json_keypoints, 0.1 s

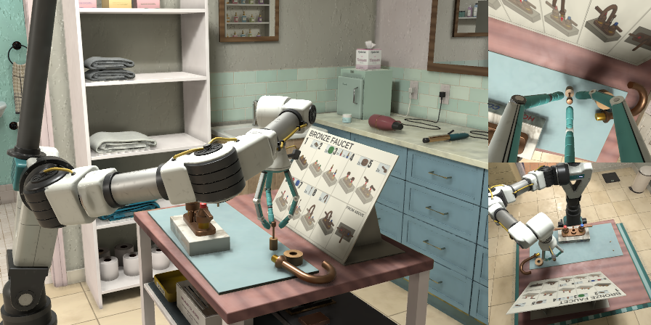R 596 -228 81, 0 0 -100, -23 -97 0, 26, tips 0 -20 199, 17 10 200, -17 10 200. Base. Camera -34 -1403 581, 41 88 -25, 91 -42 -1
{"arm": {"points": [596.5, -227.7, 201.5, 601.9, -205.4, 81.4, 591.0, -250.6, 81.6], "thumb": [0.0, -19.6, 199.3], "index": [17.0, 10.2, 199.6], "middle": [-16.8, 9.9, 199.7]}, "base": [0.0, 0.0, 0.000]}

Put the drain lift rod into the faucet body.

{"arm": {"points": [596.6, -227.7, 201.5, 600.4, -211.8, 81.4, 592.6, -244.3, 81.5], "thumb": [0.0, -12.2, 199.3], "index": [13.0, 7.2, 199.6], "middle": [-11.8, 6.9, 199.7]}}
